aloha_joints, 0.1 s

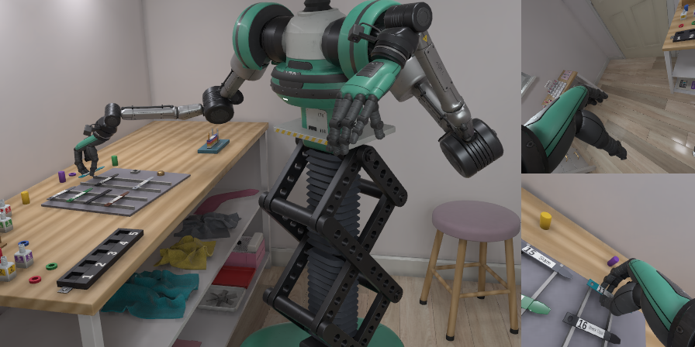R joints 5 41 22 74 14 -60 39, 417 -674 46, 2 -4 -100, 51 -86 4, 9, tips 15 34 124, 24 59 125, 6 58 125, -10 40 62, -21 40 56. L joints -4 44 50 138 65 -109 9, 322 404 333, 0 0 -100, -100 0 0, 96, tips 15 12 123, 21 -106 124, 4 -106 125, -13 -107 122, -28 -104 102. Torso joints 298. Base. Camera 1012 1027 576, -58 -75 -31, -79 62 -4
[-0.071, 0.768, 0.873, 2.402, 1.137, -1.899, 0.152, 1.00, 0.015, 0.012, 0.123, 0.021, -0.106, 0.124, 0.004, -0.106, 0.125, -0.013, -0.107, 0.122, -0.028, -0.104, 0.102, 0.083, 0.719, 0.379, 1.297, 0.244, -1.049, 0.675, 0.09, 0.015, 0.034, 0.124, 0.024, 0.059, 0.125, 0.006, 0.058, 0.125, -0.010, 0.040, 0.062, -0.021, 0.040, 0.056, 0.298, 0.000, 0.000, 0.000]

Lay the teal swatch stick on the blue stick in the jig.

[-0.071, 0.767, 0.875, 2.404, 1.137, -1.900, 0.152, 1.00, 0.015, 0.012, 0.123, 0.021, -0.106, 0.124, 0.004, -0.106, 0.125, -0.013, -0.107, 0.122, -0.028, -0.104, 0.102, -0.045, 0.736, 0.496, 1.441, 0.310, -1.118, 0.641, 0.00, 0.016, 0.050, 0.119, 0.022, 0.050, 0.122, 0.006, 0.049, 0.121, -0.010, 0.040, 0.059, -0.020, 0.041, 0.054, 0.298, 0.000, 0.000, 0.000]
